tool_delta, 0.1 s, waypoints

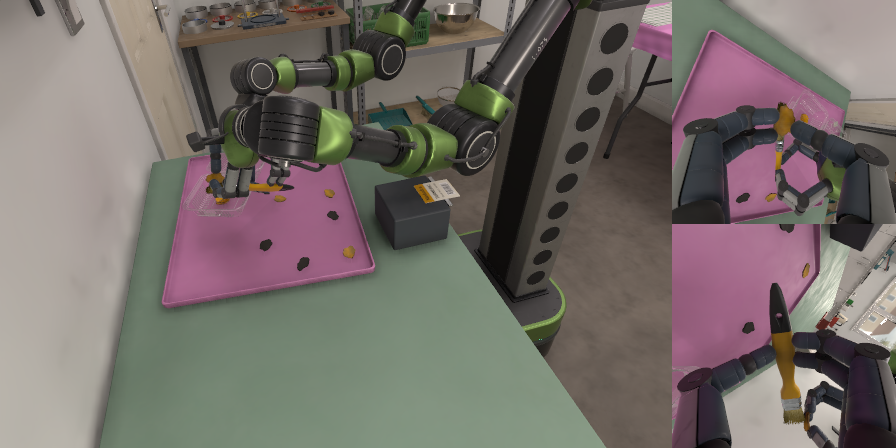R -161 480 689, 35 50 -79, 69 -71 -14, 15, tips 0 -16 129, 12 16 130, -12 16 131. L -233 396 608, -58 78 24, -36 -50 79, 11, tips 0 15 128, 12 -13 131, -12 -13 130. Base. Camera 1411, -5 64 77, 100 7 0

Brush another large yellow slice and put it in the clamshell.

R501500500500500501485t500512493i500489494m500491495 L500500500500500500489t500495498i500504498m500504499 B500500500
